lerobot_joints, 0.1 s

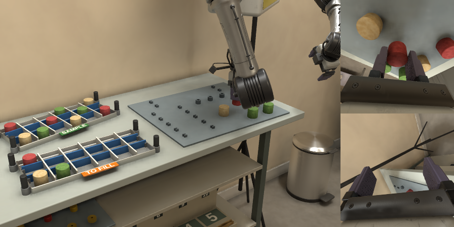R joints -62 34 -77 108 -75 -114 57, -250 -231 160, 37 -62 -69, -49 50 -71, 94. L joints -28 14 -69 123 -21 -99 63, 6 -4 76, 0 -1 -100, -2 -100 1, 37. Torso joints 561. Base. Camera -371 1382 644, 39 -82 -42, -90 -43 0
{"right_j1.pos": -61.7, "right_j2.pos": 34.2, "right_j3.pos": -77.0, "right_j4.pos": 107.8, "right_j5.pos": -74.9, "right_j6.pos": -114.4, "right_j7.pos": 57.0, "right_grip.pos": 100, "left_j1.pos": -27.7, "left_j2.pos": 14.3, "left_j3.pos": -69.1, "left_j4.pos": 123.1, "left_j5.pos": -20.8, "left_j6.pos": -98.8, "left_j7.pos": 63.5, "left_grip.pos": 40, "t1.pos": 561.0, "forward.pos": 0.0, "left.pos": 0.0, "turn_left.pos": 0.0}

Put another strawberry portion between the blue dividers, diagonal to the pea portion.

{"right_j1.pos": -61.7, "right_j2.pos": 34.2, "right_j3.pos": -77.0, "right_j4.pos": 107.9, "right_j5.pos": -75.0, "right_j6.pos": -114.4, "right_j7.pos": 57.0, "right_grip.pos": 100, "left_j1.pos": -26.4, "left_j2.pos": 20.0, "left_j3.pos": -65.8, "left_j4.pos": 132.1, "left_j5.pos": -16.4, "left_j6.pos": -102.6, "left_j7.pos": 61.3, "left_grip.pos": 35, "t1.pos": 560.8, "forward.pos": 0.0, "left.pos": 0.0, "turn_left.pos": 0.0}
